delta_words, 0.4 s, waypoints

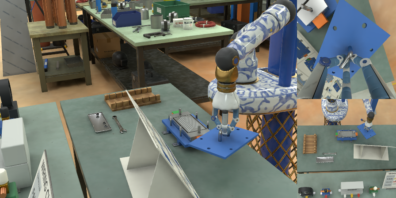R 231 578 1113, 0 100 -2, 73 -2 -69, 0, tips 0 -8 146, 5 3 146, -5 3 145. Base. Camera 703, -2 37 93, 100 5 0

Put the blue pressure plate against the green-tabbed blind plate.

R left 37 up 27 away 90 tipaway 1 ccw 25 tipleft 1 open 29t500524484i472484474m528484476 B500500500
